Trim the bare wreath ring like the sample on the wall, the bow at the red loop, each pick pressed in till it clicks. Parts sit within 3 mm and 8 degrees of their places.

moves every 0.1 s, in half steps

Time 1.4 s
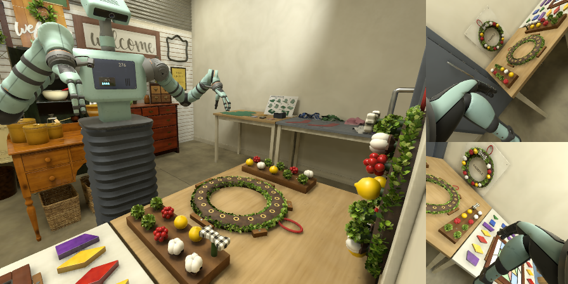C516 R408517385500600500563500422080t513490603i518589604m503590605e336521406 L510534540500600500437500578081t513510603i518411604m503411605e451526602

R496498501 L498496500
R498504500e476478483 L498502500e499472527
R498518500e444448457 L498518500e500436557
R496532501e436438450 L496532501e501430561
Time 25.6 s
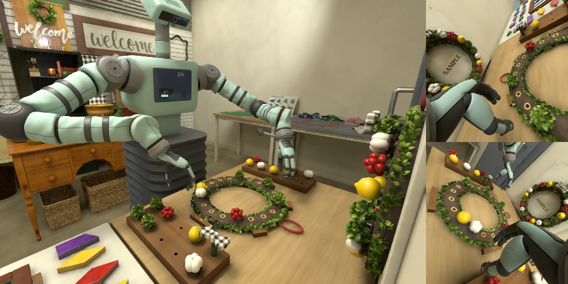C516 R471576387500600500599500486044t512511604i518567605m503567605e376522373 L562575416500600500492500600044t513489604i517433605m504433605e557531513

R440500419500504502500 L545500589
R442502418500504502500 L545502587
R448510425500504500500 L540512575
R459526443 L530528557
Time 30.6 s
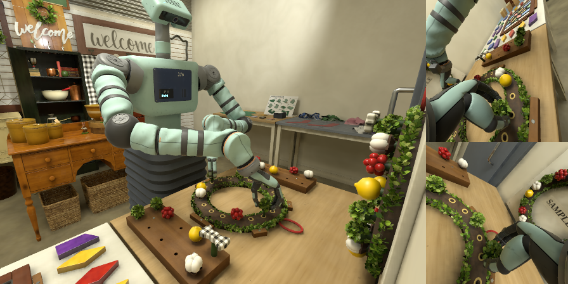C516 R535585377500600500598500483029t512518604i518560605m503559605e439531379 L496585430500600500492500600030t512481604i518439605m503439605e538552513

R498526500 L498524502
R498522500 L498522500
R498516502 L498518500
R498512502 L500512500
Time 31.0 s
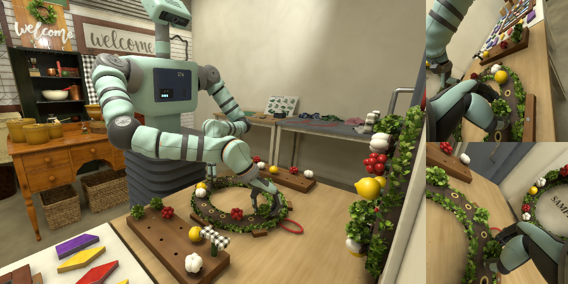C516 R535589377500600500598500483029t512517604i518560605m503559605e440533380 L496589430500600500492500600030t512482604i518440605m503440605e537553514

R500510500 L500510500
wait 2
Rt502517496i500490498m501496499 Lt502484496i499509498m500505499
R498504498t501506499i500497499m500499499 L500506500t501495500i500503500m500502500
R498500498t500499500i500501500m500501500 L500502500t500501500i500499500m500499500
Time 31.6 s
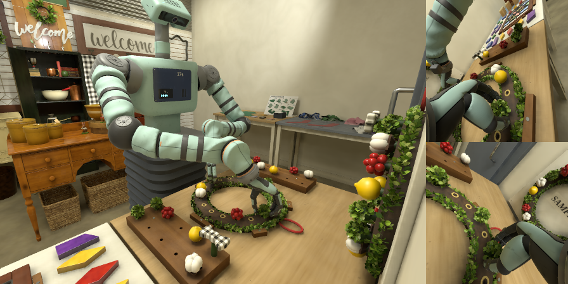C516 R535590377500600500598500483030t512516604i518559605m503559605e440533381 L496590430500600500492500600030t512483604i518440605m503440605e537553514

R500498500i500501500m500501500 L500500500t500501500i500499500m500498500
R498492500t500499500i500502500m500502500 L500492500t500501500i500498500m500498500
R498470500t500499500i500503500m500503500 L498470502t500501500i500497500m500497500
R496446501500502500500t500496500i500506500m500506500 L501448504t500505500i500494500m500495500
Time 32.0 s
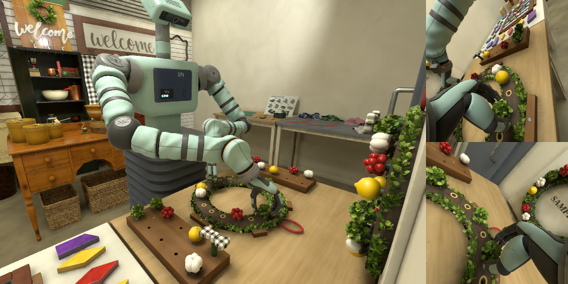C516 R535587377500600500598500483034t512514605i518562605m503561604e439532380 L497587430500600500492500600035t512485604i518438605m503437605e537553514

R487424495500508500500t500495500m500506501 L517438513500506500500i500495500m500495500
R475416479500516500500t501497500i500504500m500505501 L537440523500514500500t501503500
R454438458500524500500 L558462535500520500500i499499500
R434464438500528500500 L575482544500524500500
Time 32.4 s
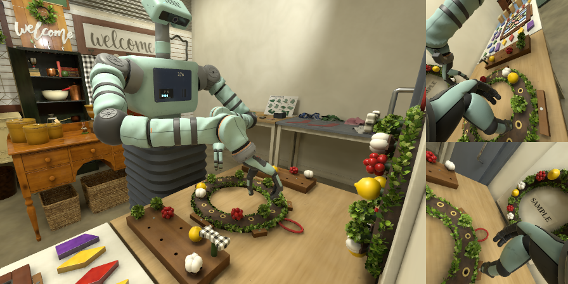C516 R530572372500600500596500471044t512510605i518567605m503567605e433527373 L504576435500600500501500600044t512489604i518433605m503433605e546545518

R424484430500528500500t500501500 L582492548500526500500
R421494427500530500500 L582496548502526500500
R421498425500530500500 L582498548502526500500
R419498425500530502500 L584500548500528500500
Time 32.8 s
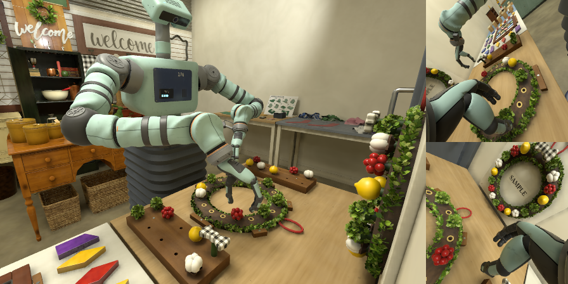C516 R513571355501600500587499450043t513511605i518567605m503567605e418526369 L523576445500600500521500598044t513489604i517433605m503433605e557528535

R421498427500530502500 L583498546500528500500
R421500427500530500500 L583498546500526500500
R424506428500528500500 L581500546500526500500
R429518433500528500500 L579506547500526500500
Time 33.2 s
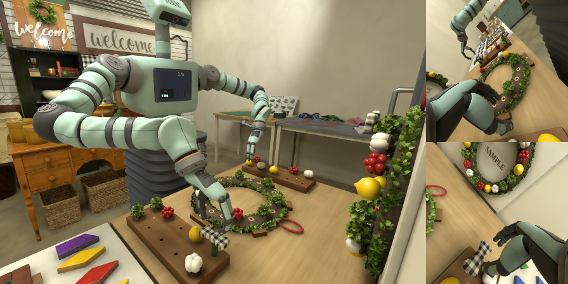C516 R496571339500600501574500432043t513511605i518567605m503567605e405524367 L542576455500600500540500592044t513489604i517433605m503433605e560512546

R447540452498524500500 L563520536500520498500
R468558472498516500500 L542532526500514498500
R488558490 L521540514
R498546498500502500500 L505540505
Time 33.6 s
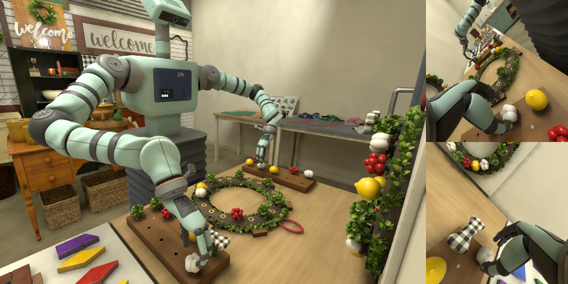C516 R488582331500600500565500424043t513511605i518567605m503567605e402528369 L552583461500600500550500587044t513489604i517433605m503433605e559513548

R498532502 L498532502
R496520503 L496520501
R498508502 L496508501
hold
